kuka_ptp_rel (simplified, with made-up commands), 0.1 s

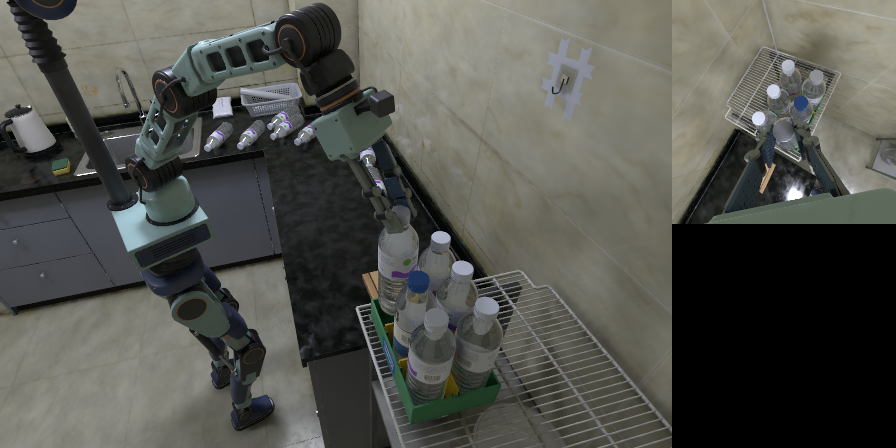R joints 70 39 -2 34 3 76 -1, 273 -682 556, 18 -47 -86, -94 -34 -2, 30. Torso joints 436. Base. Camera -54 -1030 941, 40 65 -65, 82 -57 -6

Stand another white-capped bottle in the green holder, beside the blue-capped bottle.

PTP_REL {A1 -0.15, A2 -0.26, A3 -0.12, A4 1.92, A5 -0.05, A6 -1.43, A7 0.26}
GRIP(25.5)
